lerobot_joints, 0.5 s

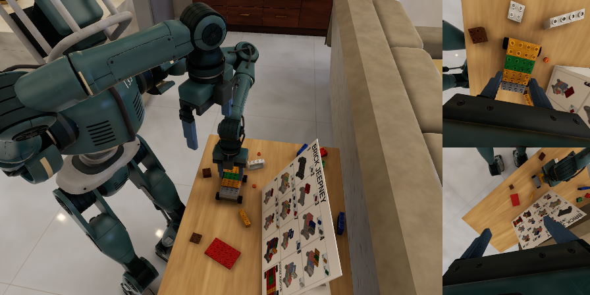R joints 136 6 -105 72 -44 97 -117, 417 15 505, 0 0 -100, 0 100 0, 110. L joints 71 59 -99 126 67 -76 1, 330 219 91, 0 0 -100, 93 35 0, 57. Torso joints 386. Base. Camera 723 -373 929, -42 58 -70, 83 56 -3
{"right_j1.pos": 136.3, "right_j2.pos": 5.9, "right_j3.pos": -104.8, "right_j4.pos": 71.8, "right_j5.pos": -43.8, "right_j6.pos": 97.1, "right_j7.pos": -117.3, "right_grip.pos": 100, "left_j1.pos": 71.1, "left_j2.pos": 59.2, "left_j3.pos": -99.1, "left_j4.pos": 125.9, "left_j5.pos": 66.6, "left_j6.pos": -75.6, "left_j7.pos": 1.2, "left_grip.pos": 52, "t1.pos": 386.1, "forward.pos": 0.0, "left.pos": 0.0, "turn_left.pos": 0.0}

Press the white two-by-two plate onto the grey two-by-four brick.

{"right_j1.pos": 136.2, "right_j2.pos": 5.9, "right_j3.pos": -104.8, "right_j4.pos": 71.8, "right_j5.pos": -43.9, "right_j6.pos": 97.1, "right_j7.pos": -117.3, "right_grip.pos": 100, "left_j1.pos": 67.6, "left_j2.pos": 79.1, "left_j3.pos": -101.5, "left_j4.pos": 133.1, "left_j5.pos": 62.7, "left_j6.pos": -69.4, "left_j7.pos": -11.6, "left_grip.pos": 36, "t1.pos": 386.0, "forward.pos": 0.0, "left.pos": 0.0, "turn_left.pos": 0.0}
